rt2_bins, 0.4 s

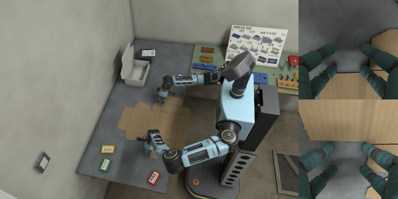R 512 -261 20, 24 0 -97, 0 100 0, 36, tips 18 -26 131, 19 26 131, -19 25 131, -19 -25 131. L 512 172 20, 23 0 -97, 0 -100 0, 34, tips 19 25 131, 19 -25 131, -19 -25 131, -19 26 131. Base. Camera 249 813 1462, 19 -58 -79, -97 -24 -6

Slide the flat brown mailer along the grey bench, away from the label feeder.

0 99 137 128 129 131 128 174 128 128 128 128 128 128 128 128 128 128 128 128 99 136 128 128 132 128 176 128 128 128 128 128 128 128 128 128 128 128 128 128 128 128
